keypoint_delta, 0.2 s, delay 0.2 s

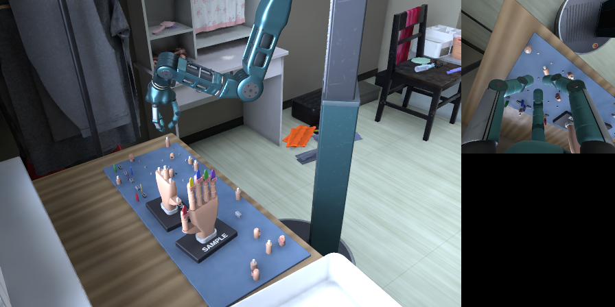R -252 658 1244, 0 100 -1, 65 0 -76, 19, tips 0 -18 152, 15 9 152, -16 9 152. Base. Camera 783, -2 53 85, 100 4 0

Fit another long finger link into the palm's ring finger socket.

R492540549506501499494501501t500500500i500500500m500501500 B500500500
